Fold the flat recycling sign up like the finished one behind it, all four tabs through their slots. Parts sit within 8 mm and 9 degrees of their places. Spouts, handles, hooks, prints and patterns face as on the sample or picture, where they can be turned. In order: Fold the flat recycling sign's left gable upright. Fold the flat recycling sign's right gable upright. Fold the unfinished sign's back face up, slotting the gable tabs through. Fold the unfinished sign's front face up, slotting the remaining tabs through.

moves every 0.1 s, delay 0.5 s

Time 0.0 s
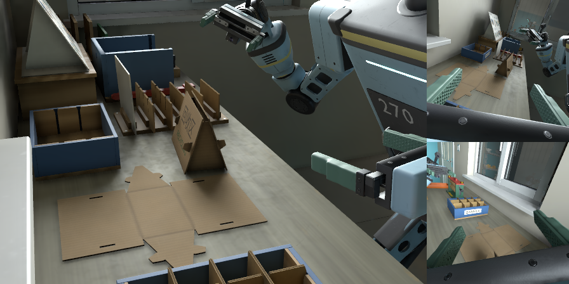C523 R508552519467507406413459528110e571608590 L544561383449510586586497551110e616614359

hold
R500497500e502495503 L500497500e507494495
R500489500e505485507 L500489500e516482487
R501481500e506475509 L501480500e521470483
R501476500500500501500e504471509 L501475500500500501500e520465483
R500474501e502471508 L500474500e517464485
R499477500e502472507 L500477500e515466488
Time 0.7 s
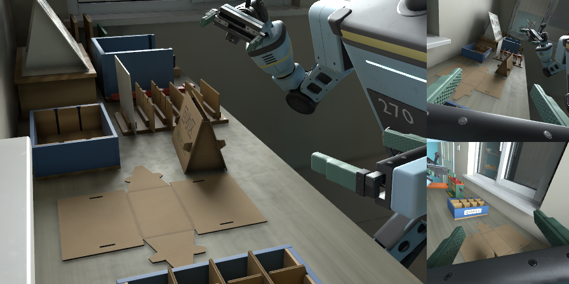C523 R508551519467507406413459528110e571608591 L544560383449510586586497551110e617613358

R499483500500500499500e505477504 L500483500e514470492
R500492500e506484501 L499492500500500499500e514477494
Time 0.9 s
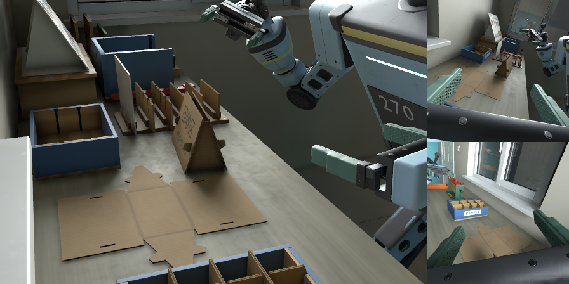C523 R508547519467507406413459528110e572602593 L544556383449510586586497551110e621607354

Re504494501 L499499499e509488496
Le504497498
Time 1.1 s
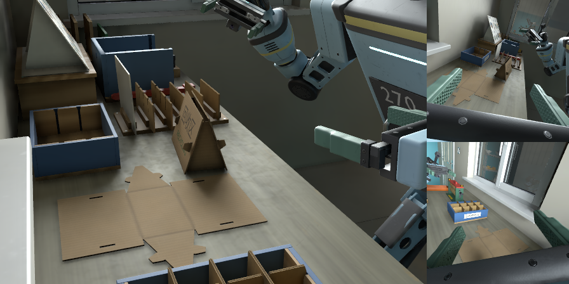C523 R508541519466507406414458528110e572596595 L545550383449509586586497551110e625599351

hold
R500499500
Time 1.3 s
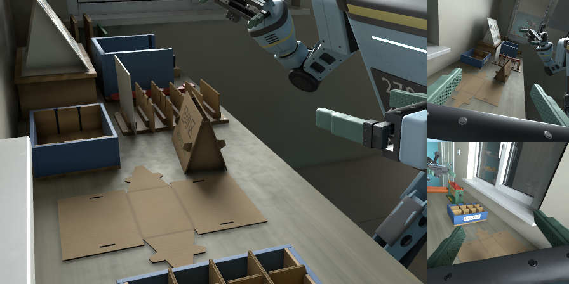C523 R508537519467507406413459528110e573590596 L545546383449509586586497551110e628592349

R499500499500500500460 L500500500500500500460
R494502493499498498460 L494503502500500499460
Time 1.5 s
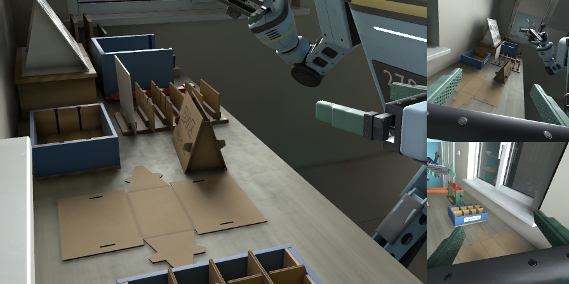C523 R508537519467507406413459528110e574589596 L544546383449510586586496551110e630589348

R485505484497495495460 L485509504500501498460
R479505473497492493460 L477513507499501496469
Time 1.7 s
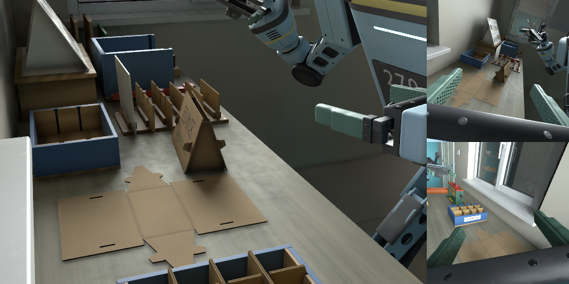C523 R508537519467507406413459528110e575589596 L544546383449510586586496551110e630589348

R479503464497491492500 L473515510498502495500
R483498459499491492500 L472515513498502495500
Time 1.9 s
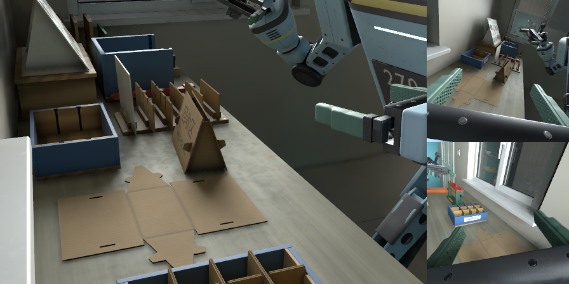C523 R508537519467507406413459528110e574589596 L544546383449510586586496551101e630589348

R487495456500491493500 L472515516498502495500
R490494459501492495500e462455505 L475512516497502496500
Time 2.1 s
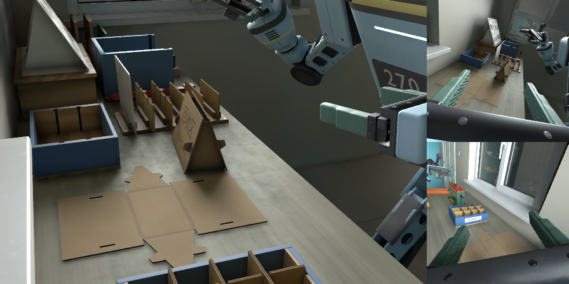C523 R505538516470506405411463525082e571587596 L542548384450510586586495551073e628589348

R493495467502494496500 L481509513497502497500
R496496474502495497500 L485507511497501497500
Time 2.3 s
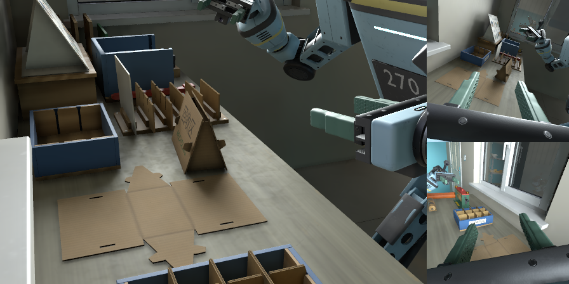C523 R501539508477506403407468520056e564582597 L536551386452514587587493549056e624589348

R498496476502496498500 L487506511497501497500
R498496475502496498500e473500481 L486507513497502497500
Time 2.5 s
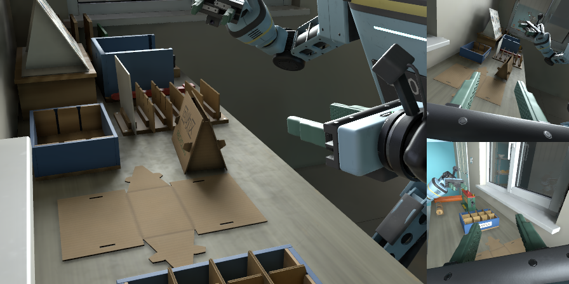C523 R498538499485507401404473513056e554574599 L530554389454517587587490548056e618588349

R498495471503495497500e468516470 L484508514497502497500
R498495466504494497500e464519462 L482509516496502496500
